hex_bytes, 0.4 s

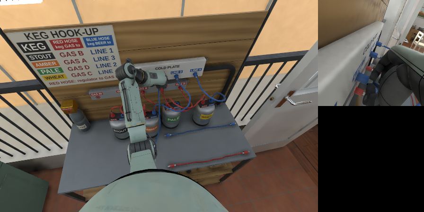R -2 598 645, 10 92 38, 97 -18 17, 0, tips 22 42 129, 25 66 131, 8 52 88, -14 49 79. Base. Camera 953, 0 78 63, 100 0 0

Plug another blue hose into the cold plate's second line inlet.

800800800800800800FFF8158627BE81A7A67B28017FE7C38007FF7D8800800800
